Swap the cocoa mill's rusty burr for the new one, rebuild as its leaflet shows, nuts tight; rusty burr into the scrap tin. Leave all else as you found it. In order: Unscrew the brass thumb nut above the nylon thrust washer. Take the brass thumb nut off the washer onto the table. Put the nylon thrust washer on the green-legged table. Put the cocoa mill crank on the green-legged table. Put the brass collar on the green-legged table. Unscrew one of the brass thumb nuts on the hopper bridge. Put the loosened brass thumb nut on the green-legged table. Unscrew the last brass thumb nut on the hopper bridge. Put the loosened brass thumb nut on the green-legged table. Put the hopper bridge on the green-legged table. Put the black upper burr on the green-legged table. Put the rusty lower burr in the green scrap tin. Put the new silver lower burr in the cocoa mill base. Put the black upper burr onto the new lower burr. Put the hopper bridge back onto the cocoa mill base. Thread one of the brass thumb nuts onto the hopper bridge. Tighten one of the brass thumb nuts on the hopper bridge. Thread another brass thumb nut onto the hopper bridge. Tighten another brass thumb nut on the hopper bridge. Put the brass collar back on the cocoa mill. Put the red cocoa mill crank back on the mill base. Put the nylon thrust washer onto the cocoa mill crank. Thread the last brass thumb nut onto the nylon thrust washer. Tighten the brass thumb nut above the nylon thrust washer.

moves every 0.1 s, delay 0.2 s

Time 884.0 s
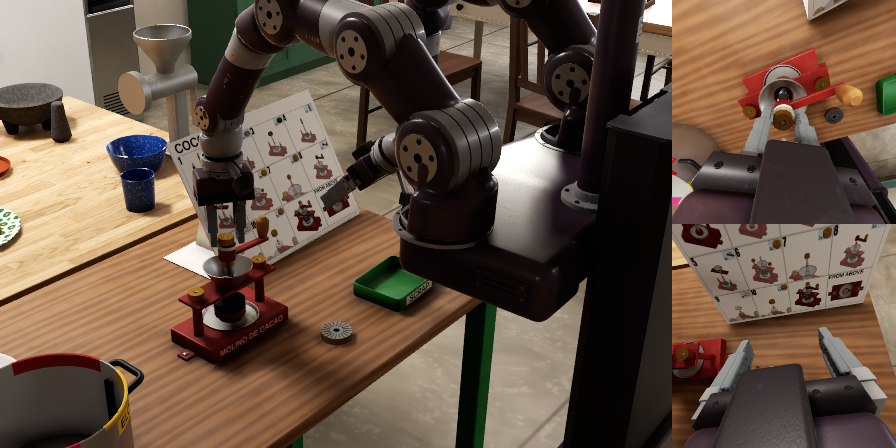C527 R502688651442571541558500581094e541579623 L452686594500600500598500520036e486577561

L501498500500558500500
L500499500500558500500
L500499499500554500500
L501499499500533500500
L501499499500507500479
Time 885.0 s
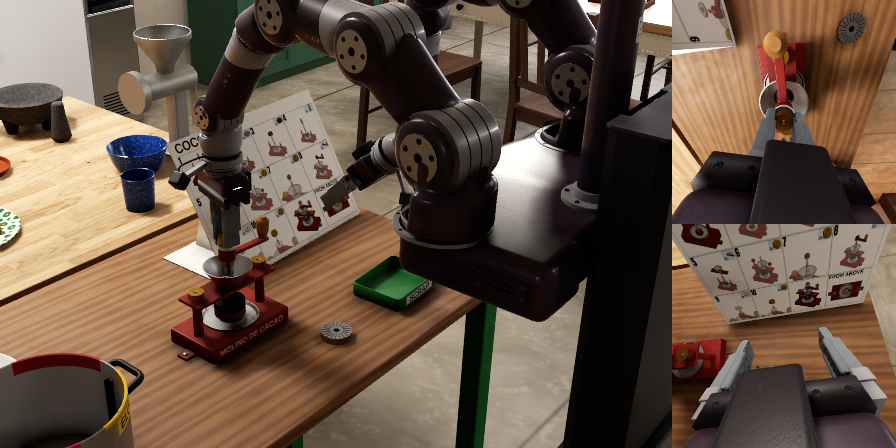C527 R502688651442571541558500581094e541579623 L452686595500600500566500425025e486577561

L501499498500442500500
L501499498500442500500
L502499498500442500500
L502499498500442500500
L502499498500442500500
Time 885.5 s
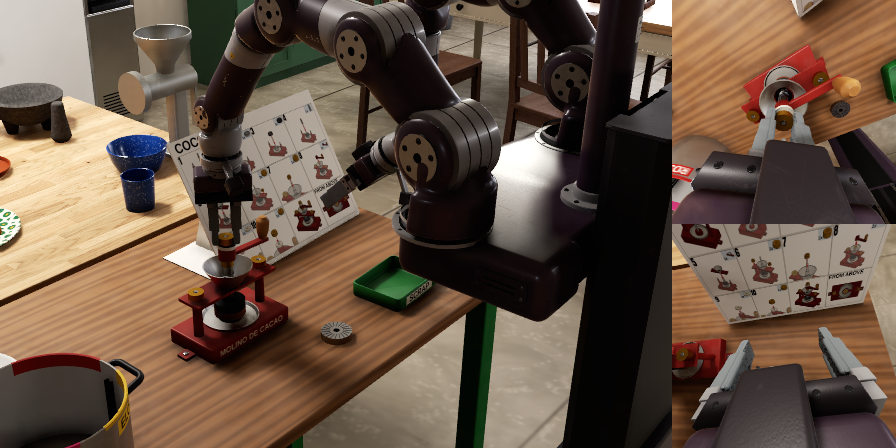C527 R502688651442571541558500581094e541579623 L452686595500600500596500528025e486577561

L502499498500442500500
L503499499500442500500
L503499499500442500500
L503499499500442500500
L503499499500442500500
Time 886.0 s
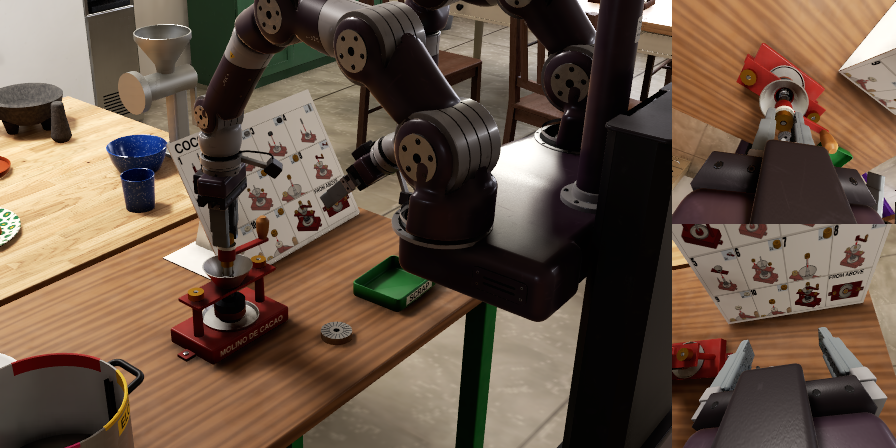C527 R502688651442571541558500581094e541579623 L452686594500600500517500599025e486577561

L503499499500442500500
L503499500500442500500
L503499500500442500500
L502499500501442500500
L502499500501442500500
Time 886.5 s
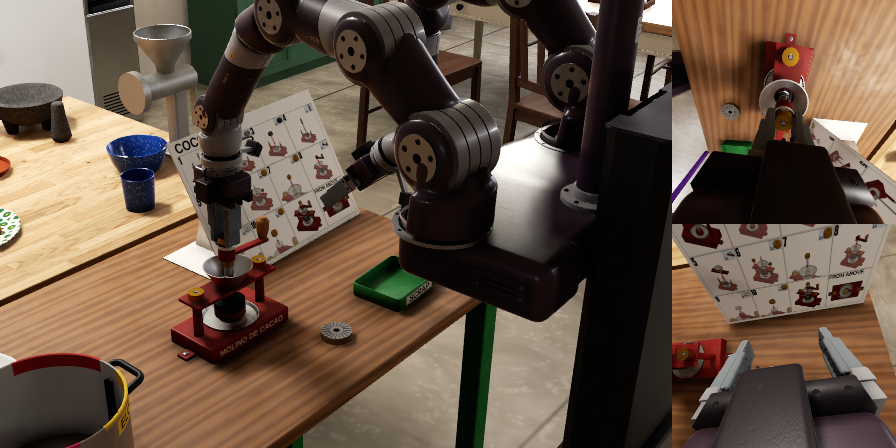C527 R502688651442571541558500581094e541579623 L452686594500600499419500558025e486577561

L502499500500442500500
L502499500500446500500
L502499500500466500500
hold
hold
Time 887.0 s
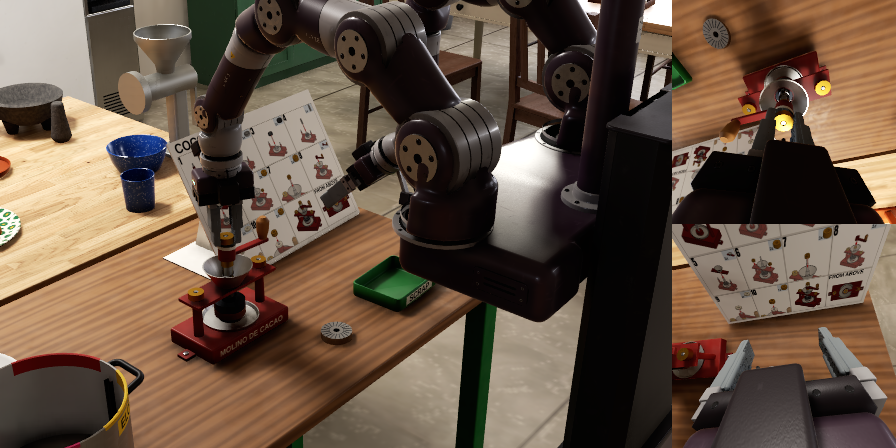C527 R502688651442571541558500581094e541579623 L452686594500600500411500454025e486577561

hold
L501499500500525500511
L501499500500550500500
L501499500500558500500
L501499499500558500500
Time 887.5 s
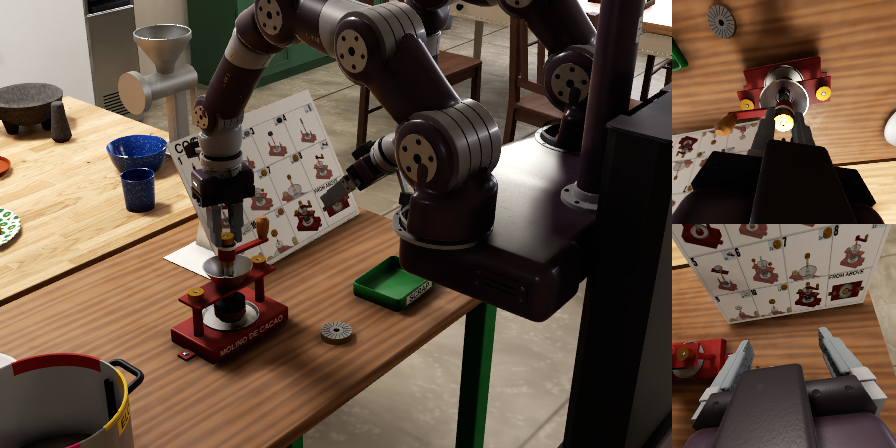C527 R502688651442571541558500581094e541579623 L452686594500600500409500459036e486577561

L501499499500558500500
L501499499500558500500
L501499499500558500500
L501499499500558500500
L501499499500558500500
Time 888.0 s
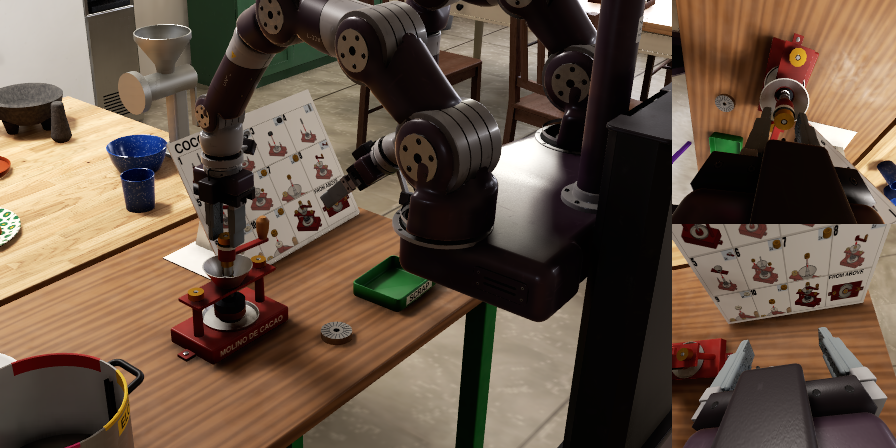C527 R502688651442571541558500581094e541579623 L452686595500600499423500564036e486577561

L500499499500559500500
L500499499500558500500
L501499499500558500500
L501499499500558500500
L501499499499558500500
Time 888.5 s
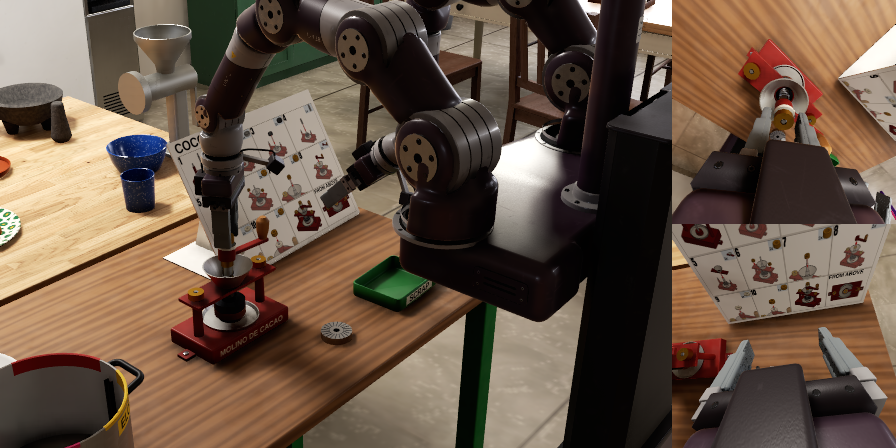C527 R502688651442571541558500581094e541579623 L452686594499600500524500597036e486577561

L501499500499558500500
L501499500500558500500
L501499499500558500500
L501499499500558500500
L501499499500558500500
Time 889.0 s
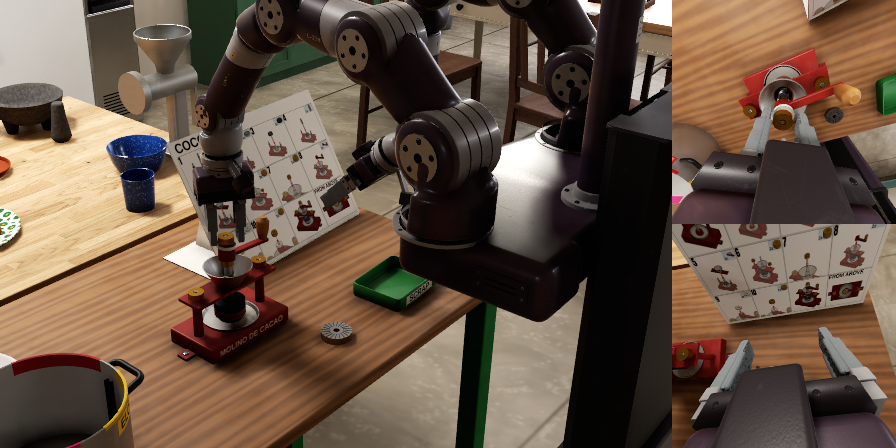C527 R502688651442571541558500581094e541579623 L452686595500600500598500520036e486577561

L501500499500558500500
L501499499500558500500
L501499499501558500500
L500499499501558500500
L500499499500554501500
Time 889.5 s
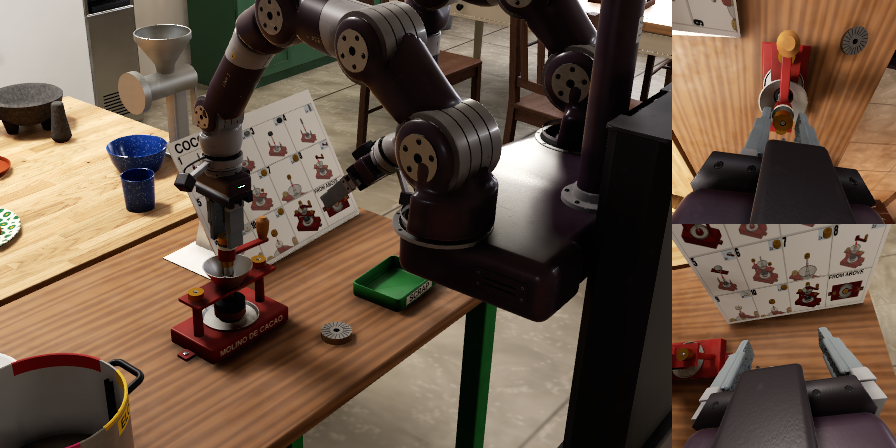C527 R502688651442571541558500581094e541579623 L452686594500600500561499421036e486577561

L501499499500533501500
L501499499500507500479
L501499499500477500500
L501499499500453500500
L501499499500443500500
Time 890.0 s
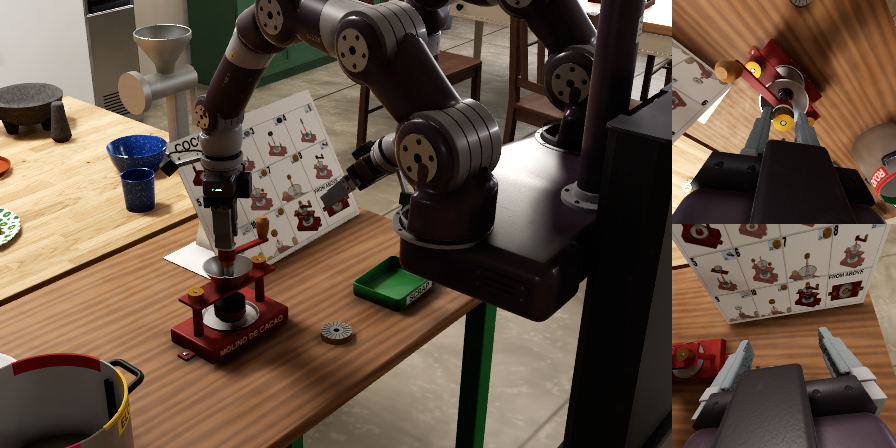C527 R502688651442571541558500581094e541579623 L452686594500600500493500400027e486577561

L501499499500441500500
L501499499500442500500
L501499499500442500500
L501499499500442500500
L501499498500442500500
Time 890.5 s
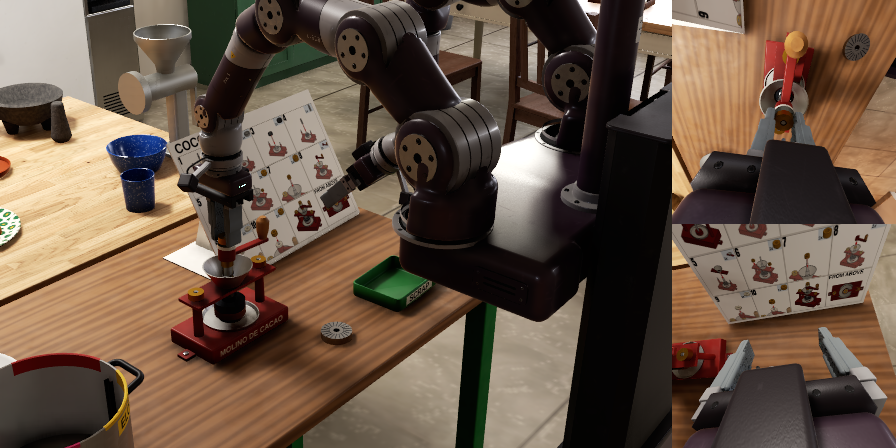C527 R502688651442571541558500581094e541579623 L452686595500600500581500442026e486577561

L502499498500442500500
L502499498500441500500
L502499498500442500500
L502499498500442500500
L502499499500442500500
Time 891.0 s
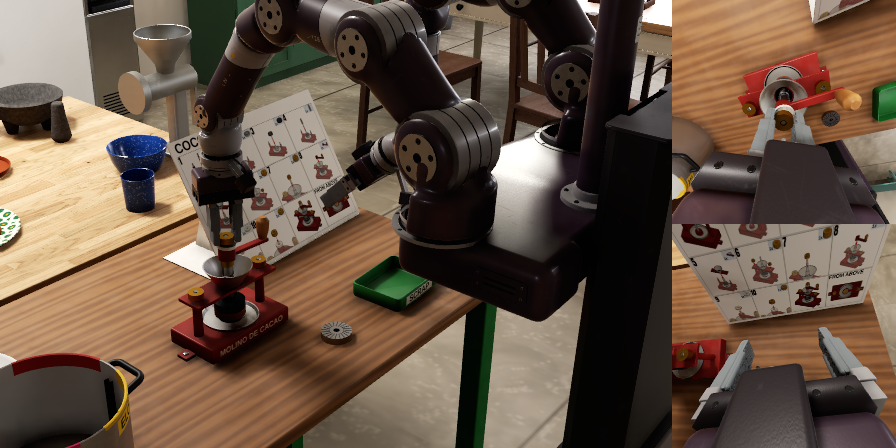C527 R502688651442571541558500581094e541579623 L452686595500600500587500549026e486577561

L502499499500442500500
L502499499500442500500
L503499499500442500500
L503499499500442500500
L503499499500442500500
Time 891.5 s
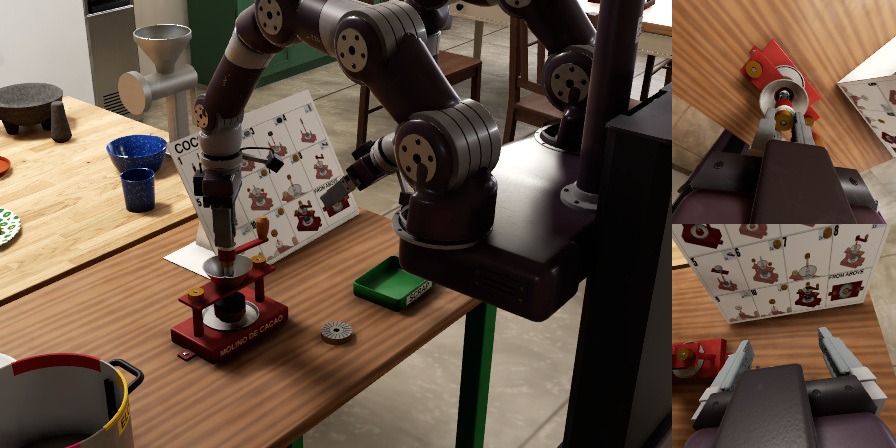C527 R502688651442571541558500581094e541579623 L452686594500600500494500600026e486577561

L502499499500442500500
L502499500501442500500
L502499500501442500500
L502499500500442500500
L502499500500442500500
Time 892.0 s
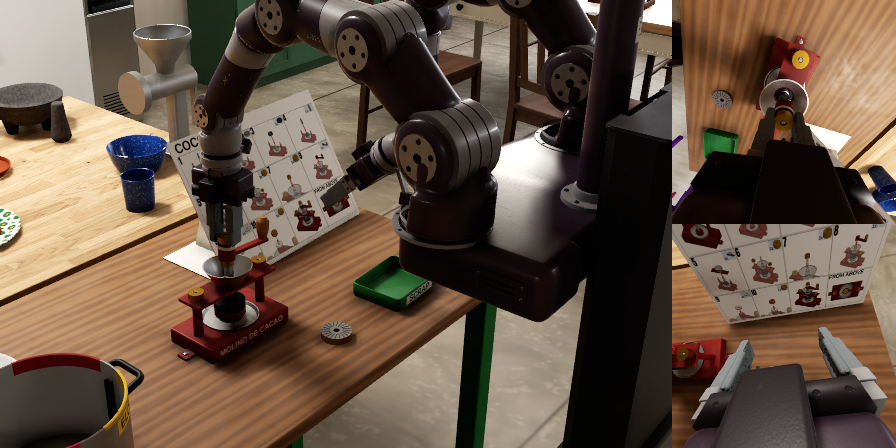C527 R502688651442571541558500581094e541579623 L452686594500600500408500539026e486577561

L502499500501446500500
L502499500501467500500
L501499500500489500500
hold
hold
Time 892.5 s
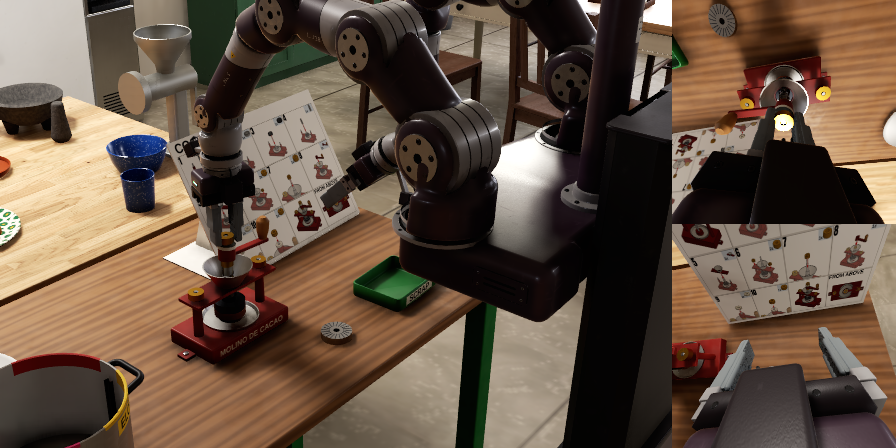C527 R502688651442571541558500581094e541579623 L452686594500600500415500447026e486577561

L501499500500525500510
L501499500500550500500
L502499500500558500500
L501499499500558500500
L501499499500558500500
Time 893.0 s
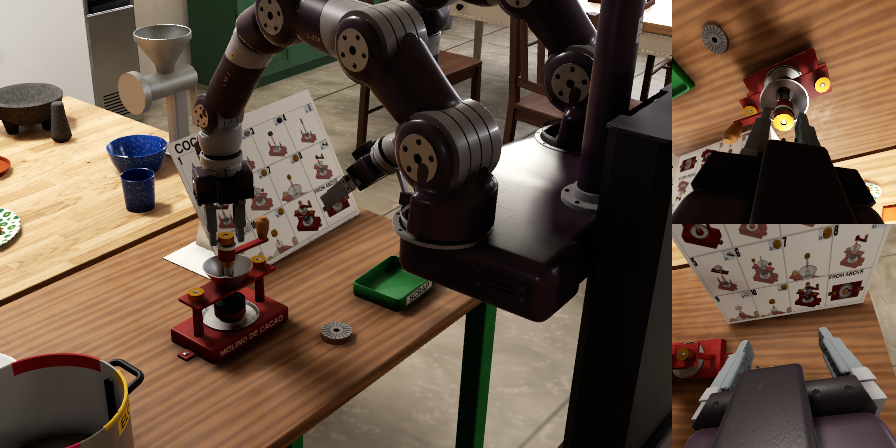C527 R502688651442571541558500581094e541579623 L452686594500600500402500480036e486577561

L501499499500558500500
L501499499500558500500
L500499499500558500500
L500499499500558500500
L501499499500558500500
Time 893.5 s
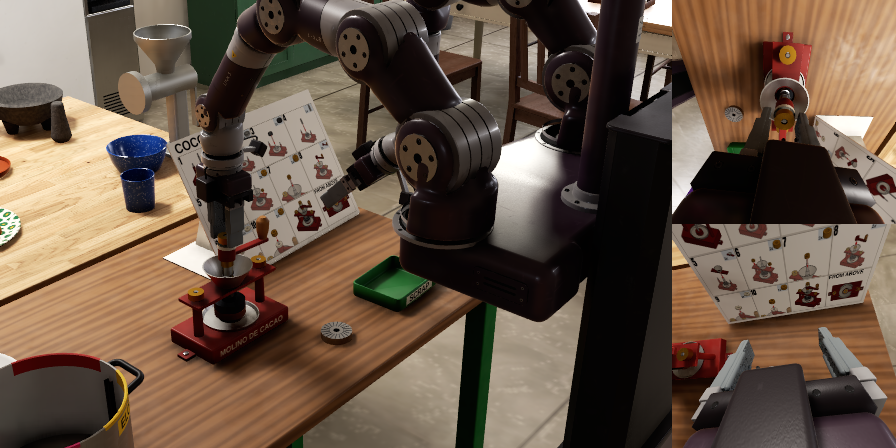C527 R502688651442571541558500581094e541579623 L452686594500600500440500580036e486577561

L501499499500558500500
L501499499500558500500
L501499499499558500500
L501499499499558500500
L501499500500558500500
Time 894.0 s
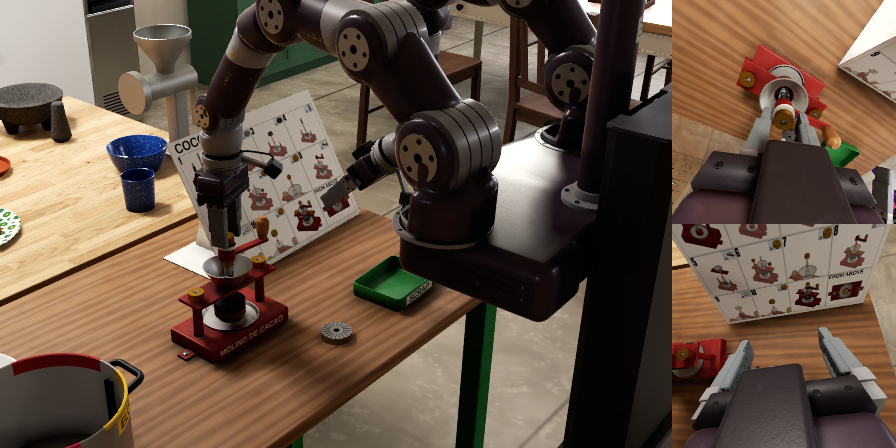C527 R502688651442571541558500581094e541579623 L452686594500600500546500589036e486577561

L501499499500558500500
L501499499500557500500
L501499499500557500500
L501499499500558500500
L501499499500558500500
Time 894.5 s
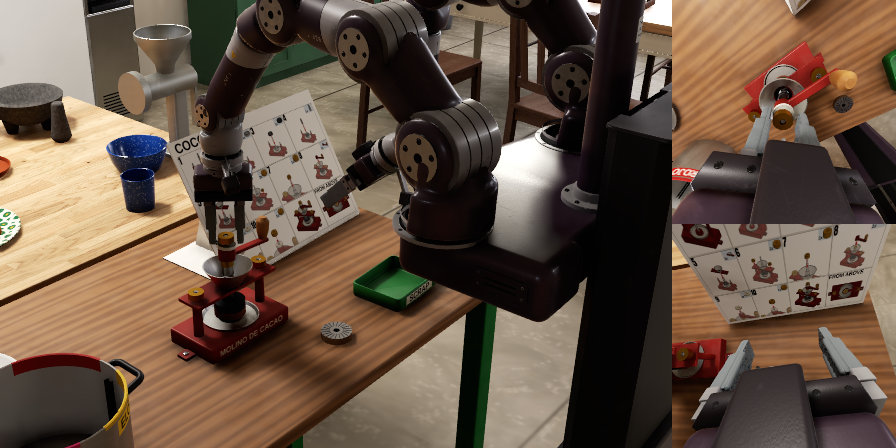C527 R502688651442571541558500581094e541579623 L452686594500600500600500498036e486577561

L500499500500558500500
L500499500501558500500
L501500499501558500500
L501499498500554501500
L501499499500534501500
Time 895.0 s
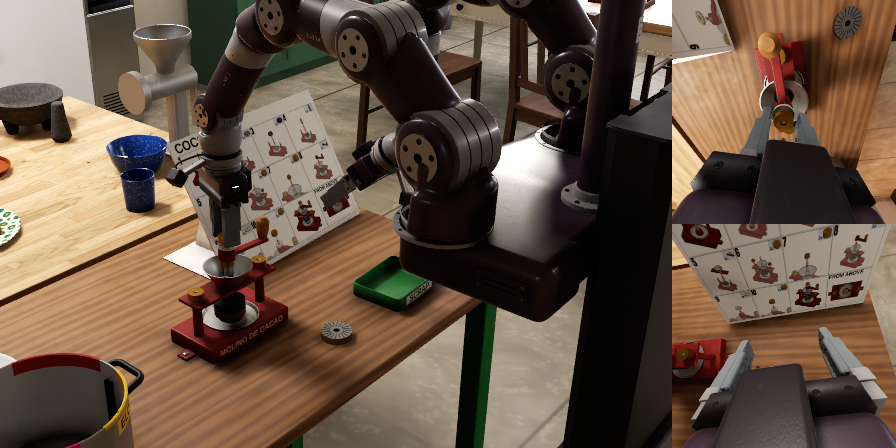C527 R502688651442571541558500581094e541579623 L452685595501600500542500409036e486577561

L501499500500507500479
L501499499500476500500
L501499499500452500500
L501499499500443500500
L501499499500442500500
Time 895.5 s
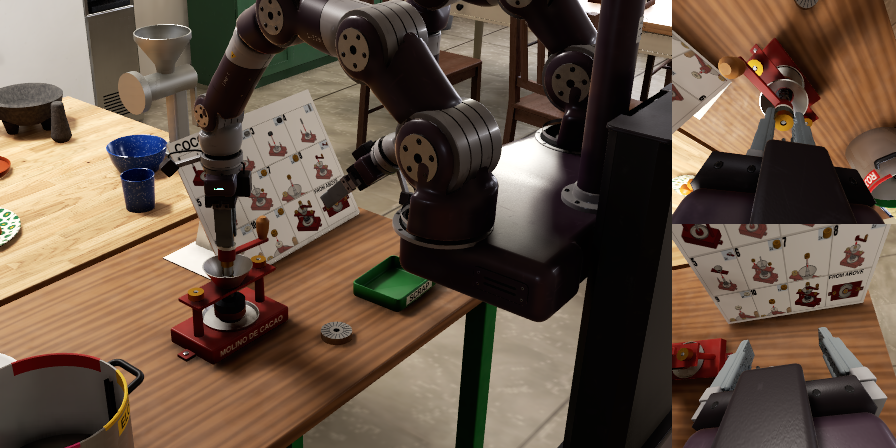C527 R502688651442571541558500581094e541579623 L452686594500600500507500400027e486577561

L501499499500442500500
L501499499500442500500
L501499498500442500500
L501499498500441500500
L501499498500442500500
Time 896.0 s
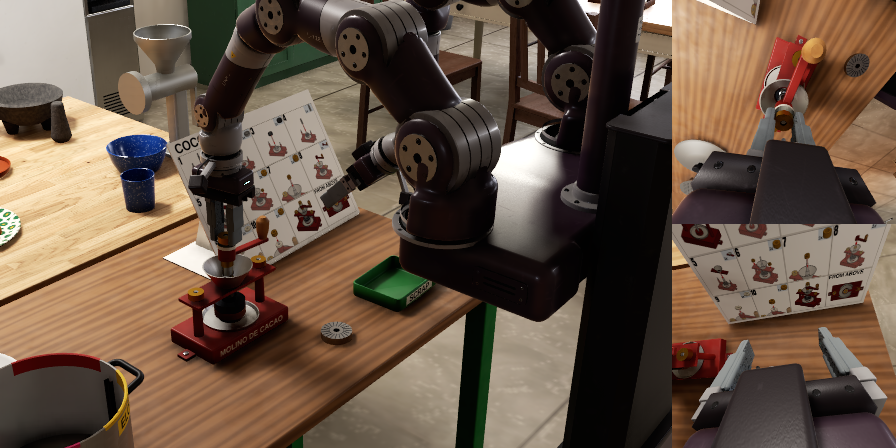C527 R502688651442571541558500581094e541579623 L452685595500600500592500461027e486577561

L502499498500442500500
L502499498500442500500
L502499498500442500500
L502499498500442500500
L503499498500441500500
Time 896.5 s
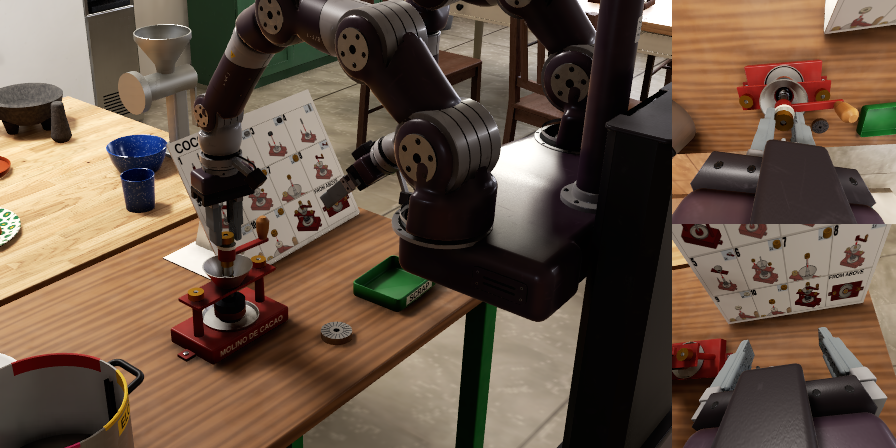C527 R502688651442571541558500581094e541579623 L452685595500600500575500567027e486577561

L503499499500442500500
L503499499500442499500
L503499499500442499500
L503499499500442500500
L503499500500442500500
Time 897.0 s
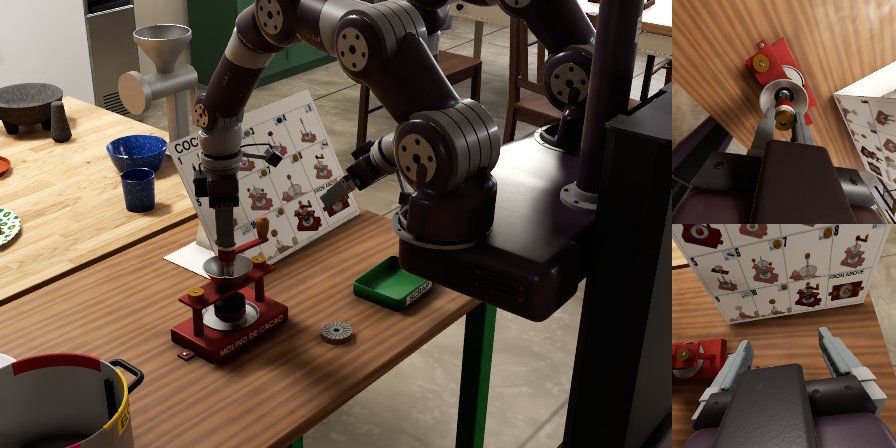C527 R502688651442571541558500581094e541579623 L452685594500600500473500596027e486577561

L503499500500442500500
L502498500500442500500
L502498500501442500500
L502497500501442500500
L501497500500446500500
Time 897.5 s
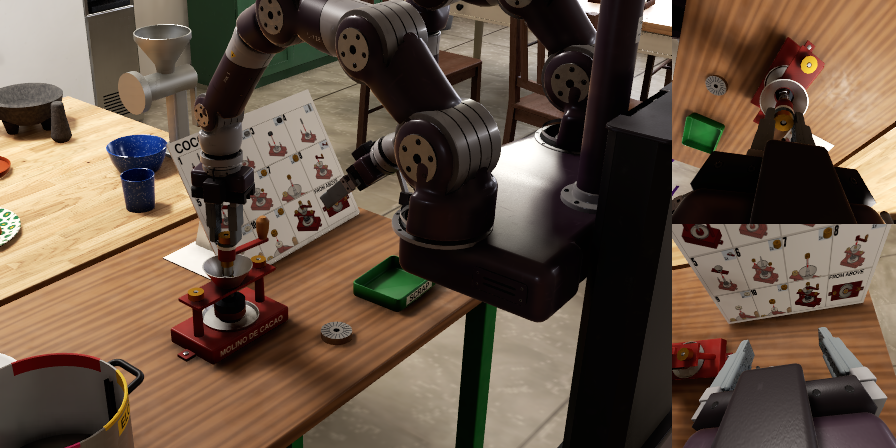C527 R502688651442571541558500581094e541579623 L452685594500600499401500517027e486577561

L501497500500466500500
L501498500
hold
hold
L501495500
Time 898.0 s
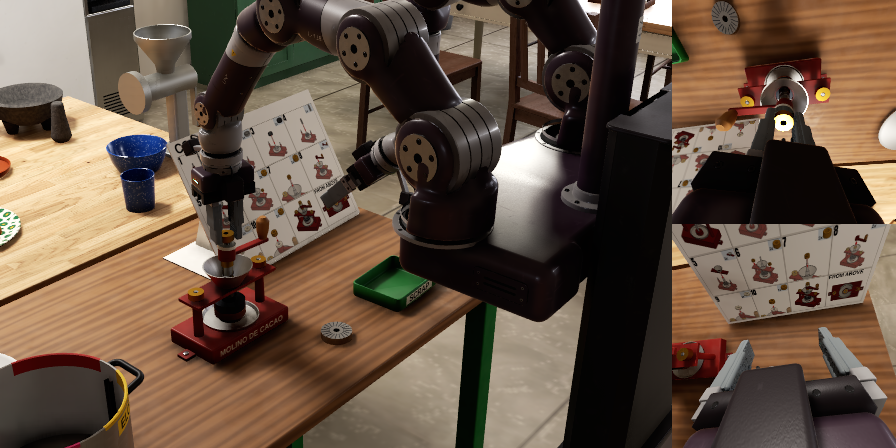C527 R502688651442571541558500581094e541579623 L452685594500600500416500446027e487576561

L501490500
L501488499
L501488499
L501492499
hold
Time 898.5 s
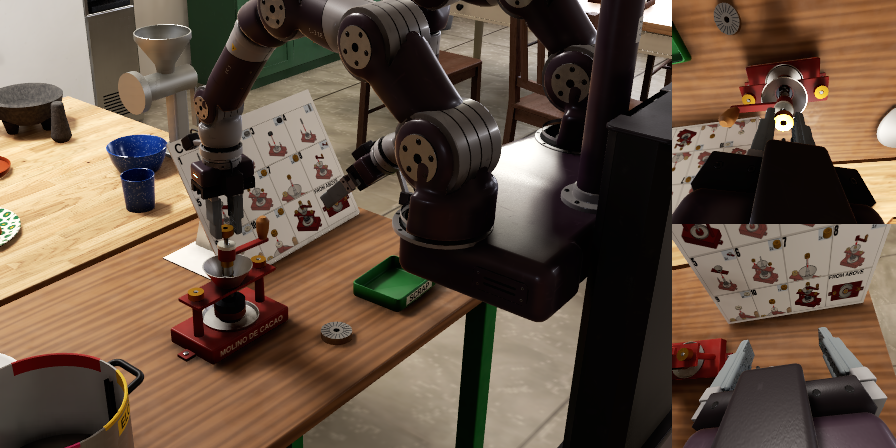C527 R502688651442571541558500581094e541579623 L452682594500600500416500446027e487574560

hold
L502495493500517500500
L502494485500535500500
L503504475500546500500
L504517467500553500500
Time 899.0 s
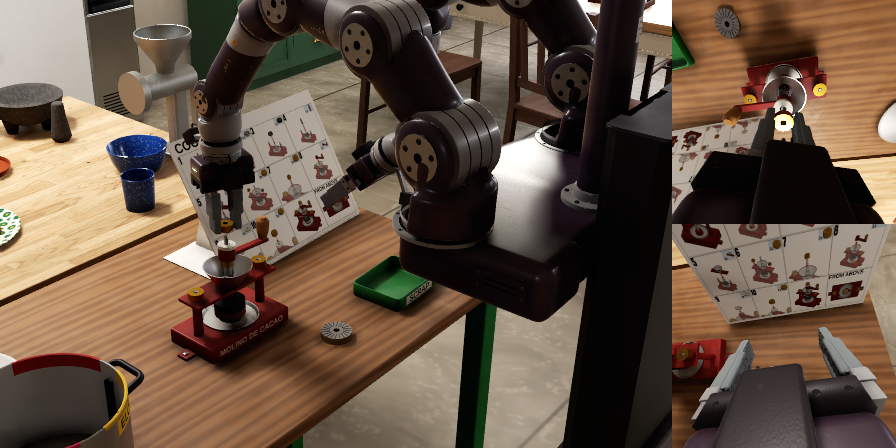C527 R502688651442571541558500581094e541579623 L452679593500600500411500455027e488572559

L504527461500556500500
L503532458500556500500
L504534458499556500500
L504534458499556500500
L505534458500556500500
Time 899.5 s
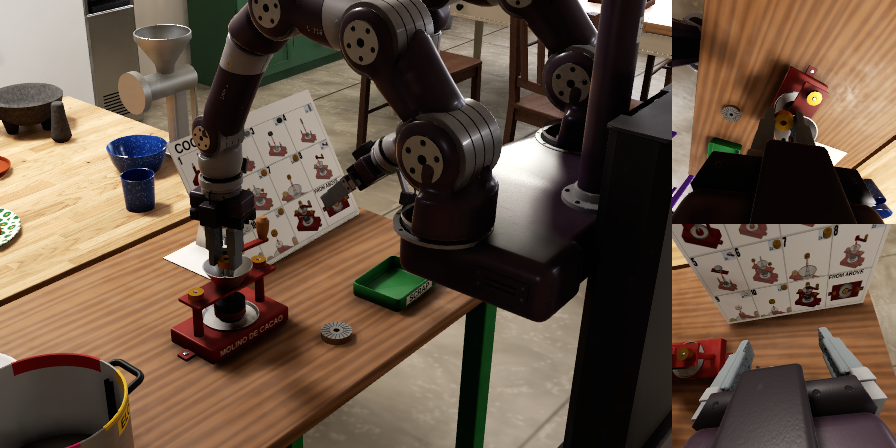C527 R502688651442571541558500581094e541579623 L454690575500600500414500551027e484573552

L505535459500557501500
L504536463500557501500
L504538469500555501500
L502541478500552501500
L501541488499545501500
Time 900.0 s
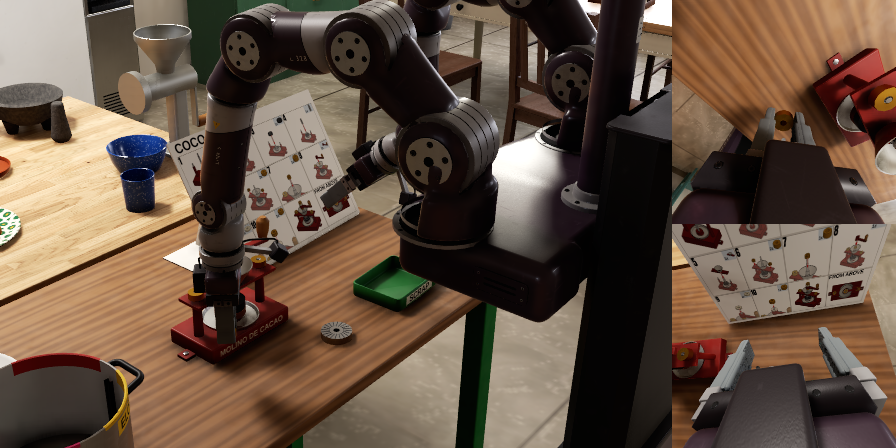C527 R502688651442571541558500581094e541579623 L457710553500600500505500600027e475586544

L501532495499527501500
L501521499500509501500
L501511500
L501505500
L501502500500500500500
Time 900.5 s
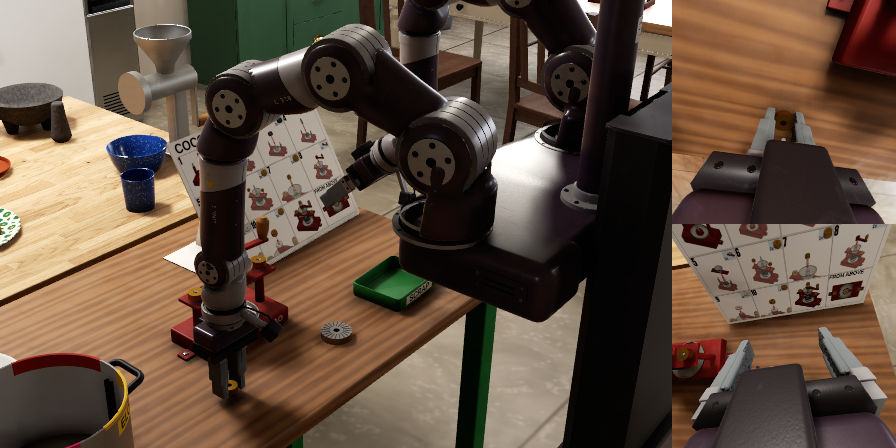C527 R502688651442571541558500581094e541579623 L457729547500600500564500577027e470603542

hold
hold
L500499500
hold
hold
